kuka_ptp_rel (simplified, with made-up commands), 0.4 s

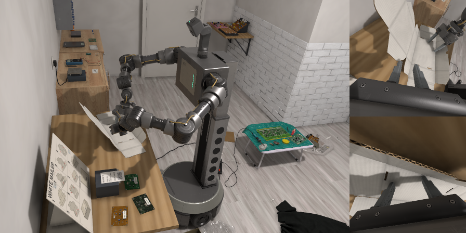R joints 75 27 -94 102 -63 -24 114, 530 -107 17, 25 24 -94, -70 72 0, 70. L joints 72 38 -63 81 -65 12 54, 632 159 168, 17 -72 -67, -97 -24 0, 30. Torso joints 744. Base. Camera 927 1504 1139, -37 -76 -53, -92 39 8

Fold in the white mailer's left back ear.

R: GRIP(70.0)
L: PTP_REL {A1 0.83, A2 0.00, A3 -7.17, A4 -0.53, A5 5.12, A6 -3.56, A7 -28.02}
L: GRIP(19.0)
